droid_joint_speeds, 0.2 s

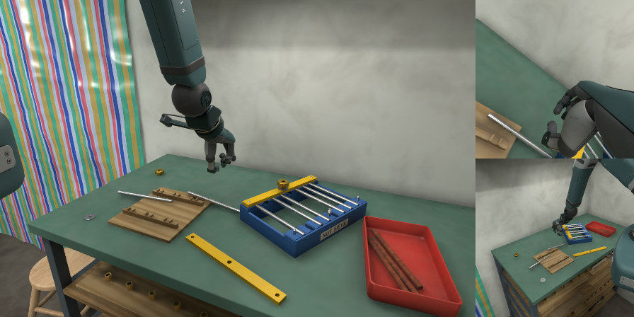R joints 26 52 110 -21 2, 564 -227 98, 3 1 -100, 88 -47 2, 7, tips 17 31 106, 18 63 107, 7 44 74. Torso joints 765. Base. Camera -112 -331 393, 93 8 -36, 9 -100 0

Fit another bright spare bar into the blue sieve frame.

[-0.39, -0.09, 0.28, -0.17, -0.01, 0.92, 0.000, 0.000, 0.000, 0.000, 0.000, 0.000, 0.000, 0.000, 0.000, 0.000, 0.000, 0.000, 0.00]
